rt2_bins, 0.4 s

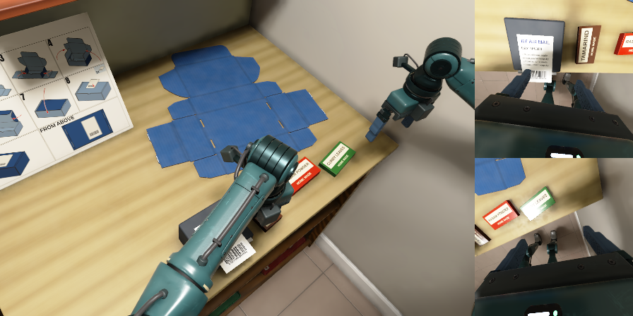R 499 -232 173, 1 0 -100, 3 -100 0, 110. L 424 181 141, 1 0 -100, 3 -100 0, 87. Base. Camera 201 405 758, 48 -35 -80, -43 -89 13

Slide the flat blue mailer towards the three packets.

0 175 191 106 128 122 148 0 193 103 124 129 123 148 188 128 128 128
